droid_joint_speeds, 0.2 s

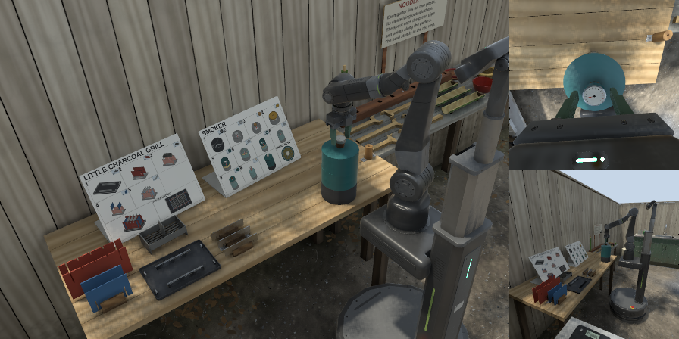R joints -19 7 106 0 67 18, 378 40 276, 0 0 -100, 2 -100 0, 59. Torso joints 471. Base. Camera -793 1118 1331, 69 -41 -60, -55 -83 -8

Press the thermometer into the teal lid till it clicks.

[0.00, -0.21, -0.32, 0.00, 0.53, 0.00, 0.18, 0.000, 0.000, 0.000, 0.00]
